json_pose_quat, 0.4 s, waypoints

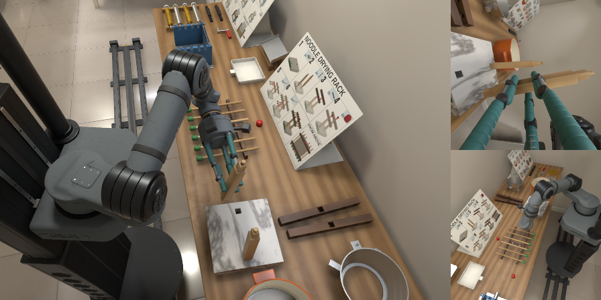R 413 56 203, 31 -94 -13, 61 9 79, 35. Base. Camera 384 -323 900, 1 58 -82, 100 4 3
{"arm": {"position": [0.413, 0.056, 0.203], "rotation": [0.650, 0.665, 0.350, -0.111], "gripper": 0.035}, "base": [0.000, 0.000, 0.000]}

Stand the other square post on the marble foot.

{"arm": {"position": [0.401, 0.052, 0.182], "rotation": [0.692, 0.665, 0.256, -0.117], "gripper": 0.000}}
